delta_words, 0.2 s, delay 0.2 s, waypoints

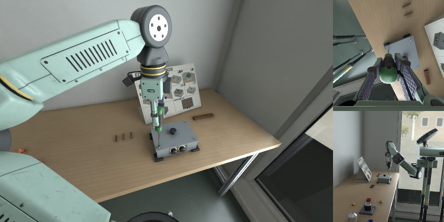R -33 256 301, 0 100 0, 11 0 99, 30. Base. Head -16 37. Camera 490, 0 61 79, 100 0 0

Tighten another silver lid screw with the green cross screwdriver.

R down 5 cw 32 close 30 B500500500 E500500
